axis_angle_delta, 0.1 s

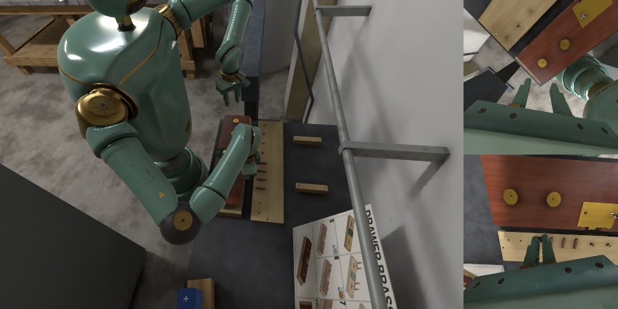R 408 -169 112, 0 0 -100, -29 96 0, 8. L 316 138 182, 0 0 -100, -79 -61 0, 38. Base. Camera 451 -567 811, -13 56 -82, 99 14 -6

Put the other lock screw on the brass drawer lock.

right position: -2.5 4.2 0.3; rotation: 0.75 0.65 0.13 0.2; gripper: 0.0
left position: 0.0 0.0 0.0
base: 0.0 0.0 0.0
